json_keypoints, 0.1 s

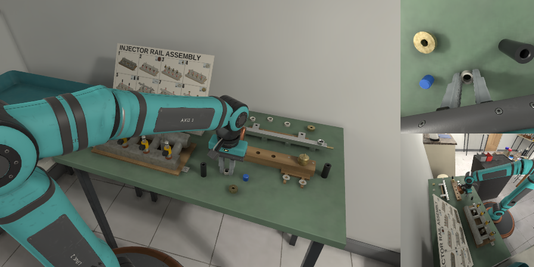R 502 26 13, -1 0 -100, -49 87 0, 20. Camera 50 -420 671, 48 62 -62, 78 -63 -3
{"arm": {"points": [502.3, 26.0, 132.6, 511.5, 8.5, 12.6, 491.6, 43.4, 12.7]}}

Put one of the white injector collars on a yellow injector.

{"arm": {"points": [501.9, 25.9, 143.0, 506.3, 17.3, 23.0, 496.4, 34.7, 23.1]}}
